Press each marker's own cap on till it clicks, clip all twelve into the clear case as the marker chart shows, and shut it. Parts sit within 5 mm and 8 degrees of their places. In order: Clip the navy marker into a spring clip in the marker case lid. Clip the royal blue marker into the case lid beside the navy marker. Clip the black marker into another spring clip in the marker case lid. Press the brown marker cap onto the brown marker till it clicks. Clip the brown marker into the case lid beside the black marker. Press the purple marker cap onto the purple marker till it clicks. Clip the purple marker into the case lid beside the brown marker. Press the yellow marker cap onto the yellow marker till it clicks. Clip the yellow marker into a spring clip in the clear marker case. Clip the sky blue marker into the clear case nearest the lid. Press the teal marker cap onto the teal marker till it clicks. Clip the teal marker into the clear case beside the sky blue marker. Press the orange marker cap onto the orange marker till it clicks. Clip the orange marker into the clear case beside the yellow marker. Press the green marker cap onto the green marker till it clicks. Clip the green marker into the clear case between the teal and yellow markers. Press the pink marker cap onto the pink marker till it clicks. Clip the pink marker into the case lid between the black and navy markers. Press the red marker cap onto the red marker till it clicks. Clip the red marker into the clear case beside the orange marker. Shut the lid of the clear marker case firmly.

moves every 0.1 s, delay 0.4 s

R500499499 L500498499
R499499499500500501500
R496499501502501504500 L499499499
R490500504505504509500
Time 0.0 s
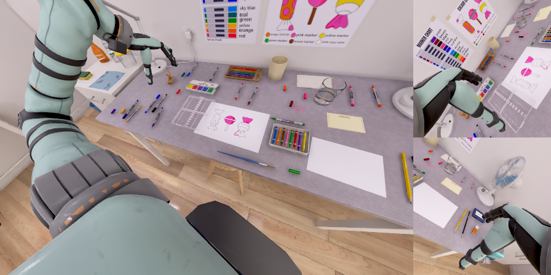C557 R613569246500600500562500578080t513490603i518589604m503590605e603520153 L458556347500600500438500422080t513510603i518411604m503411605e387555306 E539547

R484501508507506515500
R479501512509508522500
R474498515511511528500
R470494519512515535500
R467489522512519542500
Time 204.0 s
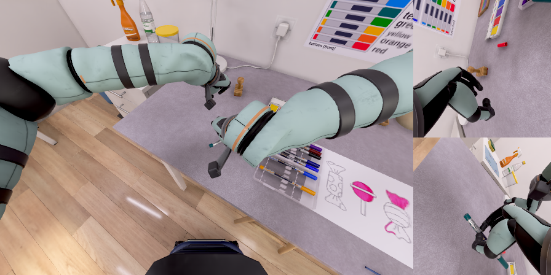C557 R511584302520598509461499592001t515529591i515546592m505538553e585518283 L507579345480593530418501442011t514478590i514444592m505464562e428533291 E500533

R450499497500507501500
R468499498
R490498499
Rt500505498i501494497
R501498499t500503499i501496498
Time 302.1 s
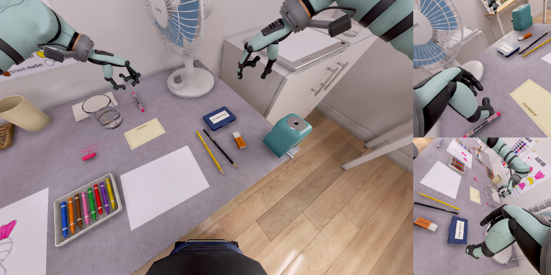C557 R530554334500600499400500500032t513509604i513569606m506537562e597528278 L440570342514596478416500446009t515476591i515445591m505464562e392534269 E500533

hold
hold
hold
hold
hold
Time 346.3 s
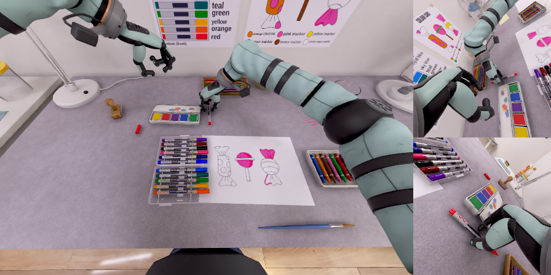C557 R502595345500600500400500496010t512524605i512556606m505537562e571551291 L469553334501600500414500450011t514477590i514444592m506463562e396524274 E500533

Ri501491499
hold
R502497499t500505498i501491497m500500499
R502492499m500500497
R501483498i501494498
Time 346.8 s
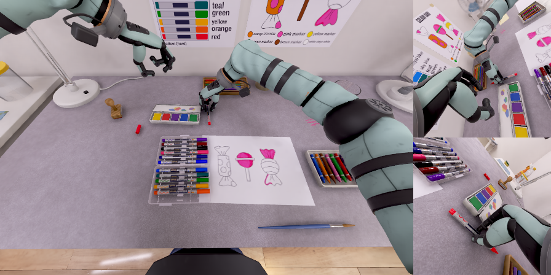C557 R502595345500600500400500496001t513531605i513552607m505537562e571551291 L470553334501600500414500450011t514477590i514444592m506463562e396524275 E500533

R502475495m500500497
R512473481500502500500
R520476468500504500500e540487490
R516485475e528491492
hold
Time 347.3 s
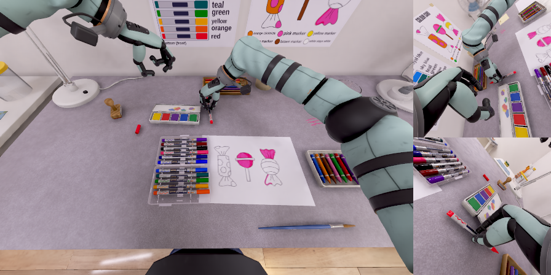C557 R502592345500600500400500496000t512530605i513548606m505537560e571550291 L470553334501600499414500450011t514477590i514444592m506463562e396523274 E500533

hold
R500499500499500500500
hold
R501500498
R500512498
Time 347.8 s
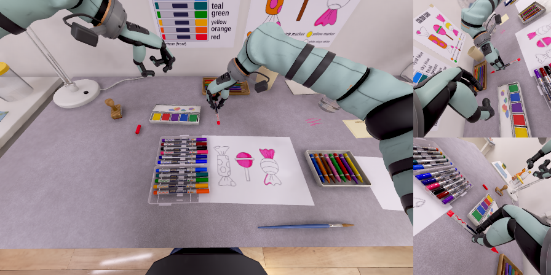C557 R508583336500600501400500500000t512530605i513548606m505537558e584544288 L469553334500600500414500450011t514477590i514444592m506463562e396524275 E500533

R500524498t502507498m500500499
R501524499
R501517499500500501500
R500510498
R500506498
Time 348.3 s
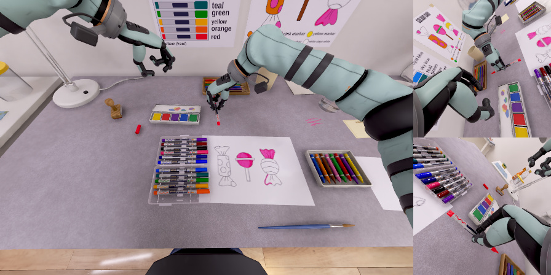C557 R508585336500600500400500500000t512530605i513548606m505537558e584546288 L469553334501600500414500450011t514477590i514444592m506463562e396524274 E500533

hold
hold
R500499499
hold
hold
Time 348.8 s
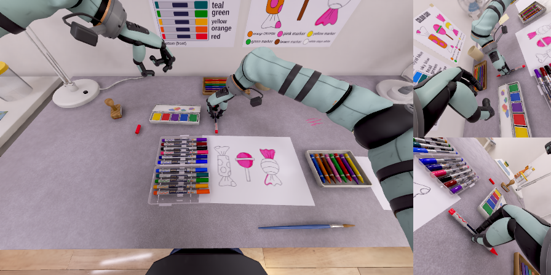C557 R508595335499600500400499500000t513530605i513548606m505537558e584551288 L469553334501600500414500450011t514477590i514444592m506463562e396523274 E500533

hold
Rt500503499i500498499
Rt500499500i500499500
Ri500501500
Rt500498500i500501500
Rt500498500i500502500
Rt500497500i499503500
Rt500493499i499508499m500500502
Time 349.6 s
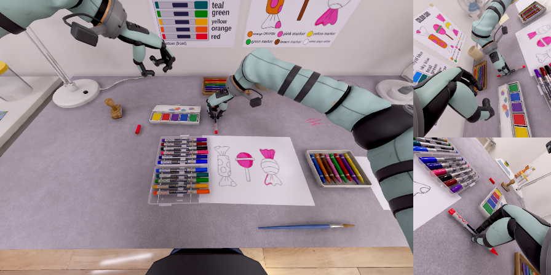C557 R508595335499600500400499500000t513530605i513549606m505537558e584551288 L469553334501600500414500450011t514477590i514444592m506463562e396523274 E500533

Rt500491499i500510499m500499503
Rt500493499i500508499
Ri500504500m500500502
Rt500499500m500500502
hold
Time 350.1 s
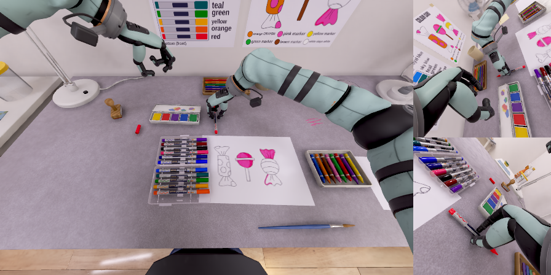C557 R508595335499600500400499500006t513526605i513552606m505537558e584551288 L469553334501600500414500450011t514477590i514444592m506463562e396523274 E500533

R500494499
R500488499
R501483498
R501481498
R500477499
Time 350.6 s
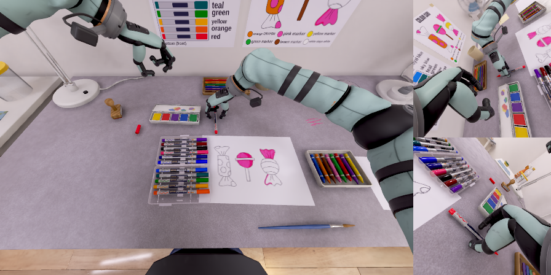C557 R508595335499600500400499500016t513519604i513560606m505536562e584551288 L469553334501600500414500450011t514477590i514444592m506463562e396523274 E500533

R500470499
R500474499
R500487499
hold
hold
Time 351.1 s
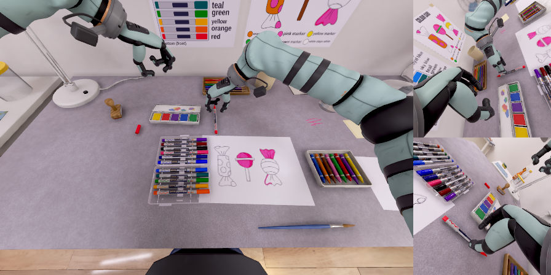C557 R508585335499600500400499500016t513519604i513560606m505536562e584547288 L469553334501600500414500450011t514477590i514444592m506463562e396523274 E500533

hold
R501498498
Rt500499500i500501500
Rt500493501i500508501
Rt500483502i500519501
Rt500475500i500525499
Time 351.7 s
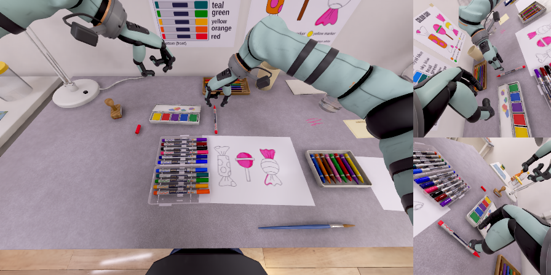C557 R508580335499600500400499500016t513519604i513560606m505536562e584544288 L470553334501600500414500450011t514477590i514444592m506463562e396523274 E500533

Rt500477498i500521497
Rt500485497
hold
hold
hold
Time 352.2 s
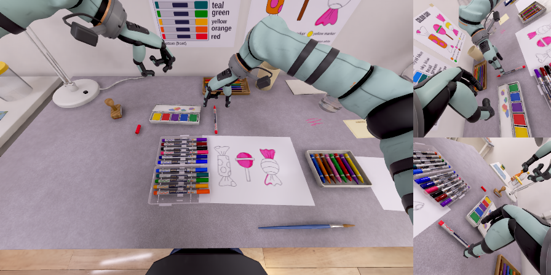C557 R508580335499600500400499500046t513500606i513581606m505536562e584544288 L469553334501600500414500450011t514477590i514444592m506463562e396523274 E500533

R500502496t500505501i500494500e499499500 L487512492500507500500
R500505494t500509500i500488493e501501500 L473526486500515500500
R499505493t500512495i500488491 L467531484500517500500
R499506493500501499500t500513489i500489487 L467532484500517500500
R500505493t500512487i501491491 L468531484500517500500
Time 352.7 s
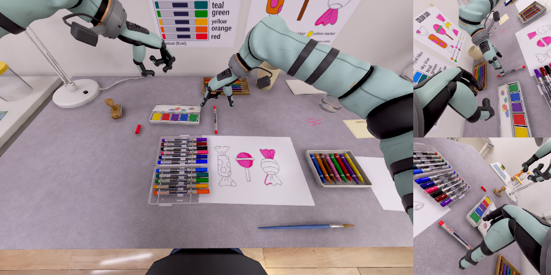C557 R508580335499600500400499500059t513490603i513586605m505536562e584544288 L469554334500600500413500451011t514477590i514444592m506463562e396524274 E500533

R501505492t500511490i501490495 L469531484500517501500
R501506492t500511495i501491498 L469531484500517501500
R500506493t501510498i501490500 L471528485500516501500
Rt501511499i500495500 L482516491500510500500
Rt501508500i500495500 L495504497
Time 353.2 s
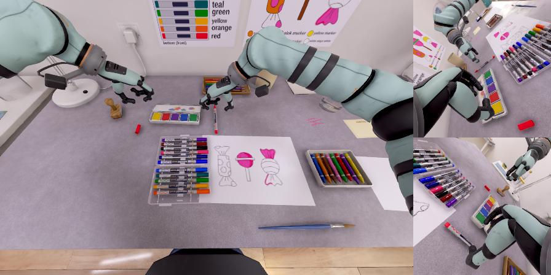C557 R508584332500600500400500501030t513508594i513567592m505536562e587544287 L451572325501600500402501481011t514477590i514444592m506463562e385533266 E500533

Rt500497500i500499499
R501499498i500498500 L501498499500500501500
Rt500499500
hold
Rt500504500
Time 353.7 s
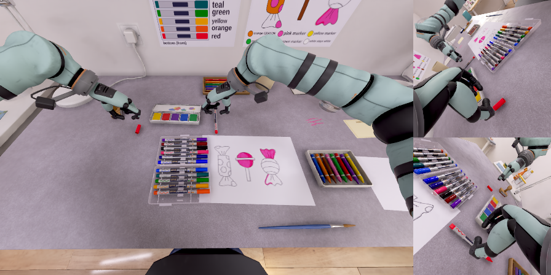C557 R508586330500600500400500501011t514523590i514556591m505536562e588545287 L441582321501600500400501500011t514477590i514444592m506463562e380539260 E500533

hold
R501505499t500502499i500497499 L501507499
R502519498500499500500t500501500i500499500 L501526499
R502526497t500502499i500498499 L501536500e503515505
R501522498t501501500i500501500 L501531500
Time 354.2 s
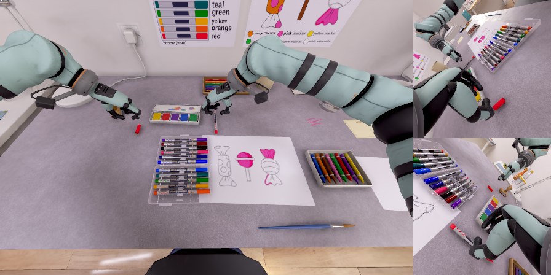C557 R508586330500600500400500501012t514521591i514555591m505536562e588545287 L441582321500600500400500500011t514477590i514444592m506463562e380538260 E500533

R500514499 L501521498500500501500
R501509498i500501501 L501512498
R501504498 L501505499
R501501499 L500501499
L500500499
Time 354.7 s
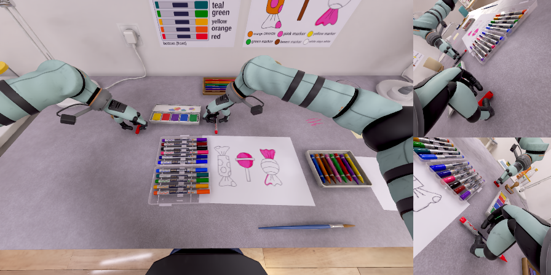C557 R508597329500600500400500500009t514524590i515554591m505536562e588551286 L441596321500600500400500500011t514477590i514444592m506463562e380544261 E500533

hold
Li500500501
Rt500505500i500496500 Lt500495500i500504501
hold
Ri501496500 Li500504501
Ri501496501 Li500505501
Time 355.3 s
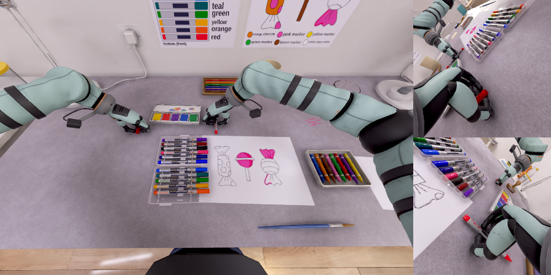C557 R508599329500600500400500500009t515524590i515555591m505536562e588553286 L441599321500600500400500500011t514477590i514444591m506463562e381546262 E500533

Ri500496501
Ri500496501 Lt500499500i500505500
Rt500498500i499500500 Lt500502500i500501500
Rt500501499i500499499 Lt500499499i500502499
Rt501504498i501497498m500500498 Lt501497498i501503498m500500497
